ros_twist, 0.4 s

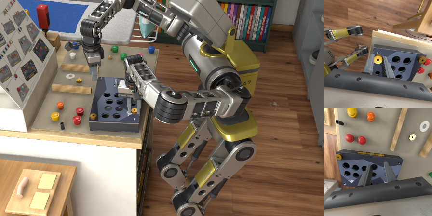R 462 -179 1016, 0 1 -100, 2 -100 -1, 34. L 349 26 976, 0 0 -100, 91 -40 0, 22. Base. Camera 677 1253 2071, -26 -72 -65, -95 31 4

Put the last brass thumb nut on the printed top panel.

right_twist: {linear: {x: 0.000, y: 0.000, z: 0.000}, angular: {x: 0.00, y: 0.00, z: 0.00}}
right_gripper: {position: 0.034}
left_twist: {linear: {x: 0.000, y: 0.000, z: -0.040}, angular: {x: 0.00, y: 0.00, z: 0.00}}
left_gripper: {position: 0.012}
cmd_vel: {linear: {x: 0.000, y: 0.000}, angular: {z: 0.000}}
